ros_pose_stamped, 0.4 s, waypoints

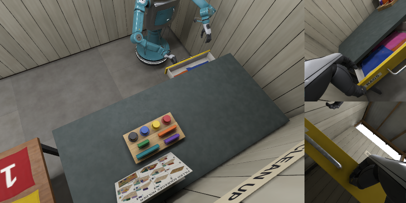R 650 -136 715, 85 11 -52, 51 7 85, 0, tips 15 40 124, 21 50 124, 4 46 124. L 615 155 889, 8 0 -100, -100 0 -8, 57, tips 15 -11 124, 21 -83 125, 4 -83 126. Base. Camera 1374 -871 2016, -34 24 -91, 48 88 6
right_pose: {position: {x: 0.6496, y: -0.1362, z: 0.7154}, orientation: {x: 0.573, y: 0.657, z: 0.369, w: 0.323}}
right_gripper: {position: 0.0000}
right_thumb: {thumb_x: 0.0148, thumb_y: 0.0397, thumb_z: 0.1238}
right_index: {index_x: 0.0210, index_y: 0.0496, index_z: 0.1244}
right_middle: {middle_x: 0.0044, middle_y: 0.0464, middle_z: 0.1235}
left_pose: {position: {x: 0.6147, y: 0.1547, z: 0.8886}, orientation: {x: -0.707, y: 0.706, z: -0.030, w: 0.030}}
left_gripper: {position: 0.0575}
left_thumb: {thumb_x: 0.0153, thumb_y: -0.0106, thumb_z: 0.1245}
left_index: {index_x: 0.0215, index_y: -0.0830, index_z: 0.1252}
left_middle: {middle_x: 0.0036, middle_y: -0.0831, middle_z: 0.1256}
base: {forward: 0.0000, left: 0.0000, turn_left: 0.000}

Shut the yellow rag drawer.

right_pose: {position: {x: 0.7388, y: -0.1356, z: 0.7154}, orientation: {x: 0.570, y: 0.652, z: 0.378, w: 0.328}}
right_gripper: {position: 0.0004}
right_thumb: {thumb_x: 0.0148, thumb_y: 0.0430, thumb_z: 0.1224}
right_index: {index_x: 0.0219, index_y: 0.0511, index_z: 0.1252}
right_middle: {middle_x: 0.0043, middle_y: 0.0488, middle_z: 0.1241}
left_pose: {position: {x: 0.6154, y: 0.1547, z: 0.8881}, orientation: {x: -0.707, y: 0.706, z: -0.029, w: 0.029}}
left_gripper: {position: 0.0576}
left_thumb: {thumb_x: 0.0156, thumb_y: -0.0106, thumb_z: 0.1244}
left_index: {index_x: 0.0214, index_y: -0.0832, index_z: 0.1252}
left_middle: {middle_x: 0.0036, middle_y: -0.0833, middle_z: 0.1256}
base: {forward: 0.0001, left: 0.0000, turn_left: 0.000}
